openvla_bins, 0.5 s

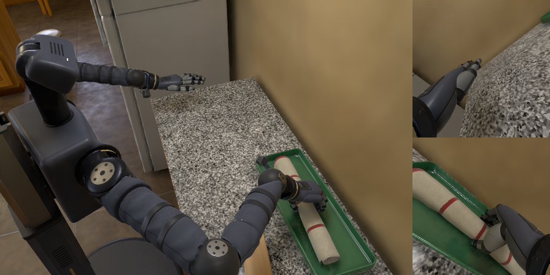R 301 203 1090, 21 70 68, 92 -38 12, 41, tips 17 15 125, 21 72 126, 4 70 126, -12 68 122, -28 65 110. L -86 -165 1501, 51 57 64, -83 53 19, 29, tips 55 -104 75, 27 -143 97, 4 -153 102, -17 -145 97, -40 -123 85. Base. Camera 1723, -8 -75 -66

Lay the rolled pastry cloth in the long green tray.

128 128 128 128 128 128 198 126 92 134 128 156 130 128 150 130 128 147 128 128 147 127 128 128 128 128 128 128 79 128 128 128 128 128 128 128 128 128 128 128 128 128 128 128 128 128 128
